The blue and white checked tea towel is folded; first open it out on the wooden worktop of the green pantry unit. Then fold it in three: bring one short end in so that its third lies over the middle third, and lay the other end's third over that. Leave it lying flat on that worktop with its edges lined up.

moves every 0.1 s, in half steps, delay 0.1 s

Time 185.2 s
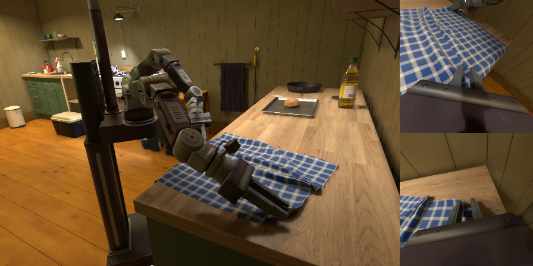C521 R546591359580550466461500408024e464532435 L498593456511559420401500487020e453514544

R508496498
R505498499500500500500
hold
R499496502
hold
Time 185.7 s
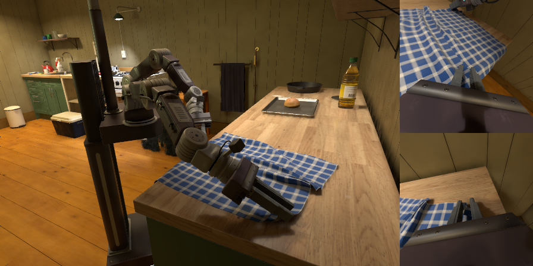C521 R547591358580550466461500408021e465534435 L498593456511559420401500487020e453514544

hold
hold
hold
R500498504
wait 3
R495498504500500500508
R492498505
R490500506
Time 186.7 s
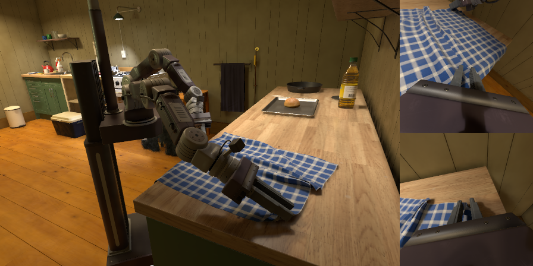C521 R547591359580550466461500408029e465533435 L498593456511559420401500487020e453514544

R489504507
R489504507
R490504506
R494502506
hold
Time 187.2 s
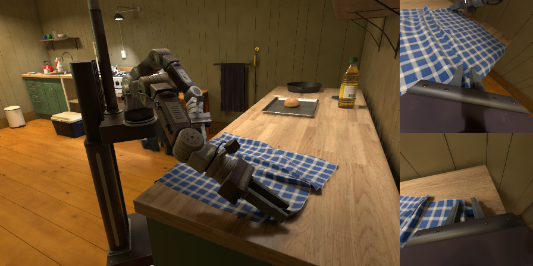C521 R545592360580550466461500408029e464531435 L498593456511559420401500487020e453514544

hold
hold
R497498498501512503507
R494498494502526508515
R495498492504532509500
